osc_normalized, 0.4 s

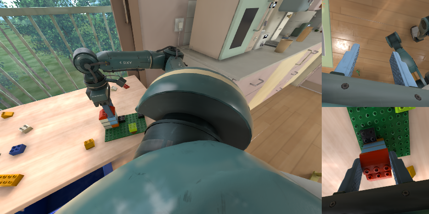R 367 -310 103, -1 0 -100, -59 80 1, 46. L 392 186 221, 0 0 -100, -66 -75 -1, 54. Base. Head -71 45. Camera 56 -77 440, 23 -67 -71, -95 -32 0

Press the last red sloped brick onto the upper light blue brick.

[0.020, 0.014, -0.023, -0.004, -0.030, 0.001, 0.34, 0.000, 0.000, 0.000, 0.000, 0.000, 0.000, 0.01, 0.000, 0.000, 0.000, 0.000, 0.000]
